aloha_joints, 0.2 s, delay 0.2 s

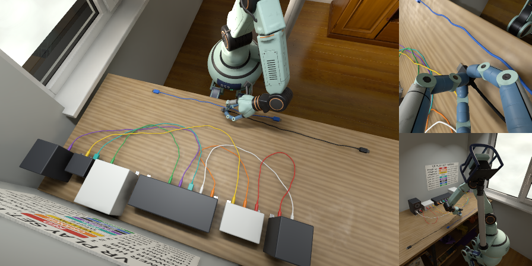R joints -36 15 120 136 -77 156, 314 54 833, -1 -74 -68, 1 68 -74, 5, tips 0 -3 139, 14 3 144, -14 2 144. Torso joints 97. Base. Camera 796 126 1649, -38 -18 -91, -31 95 -6
[-0.633, 0.254, 2.095, 2.375, -1.335, 2.715, 0.04, 0.000, -0.003, 0.139, 0.014, 0.003, 0.144, -0.014, 0.002, 0.144, 0.097, 0.000, 0.000, 0.000]

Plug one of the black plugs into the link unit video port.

[-0.631, 0.171, 2.116, 2.366, -1.322, 2.693, 0.12, 0.000, 0.007, 0.132, -0.020, -0.007, 0.118, 0.020, -0.008, 0.117, 0.097, 0.000, 0.000, 0.000]
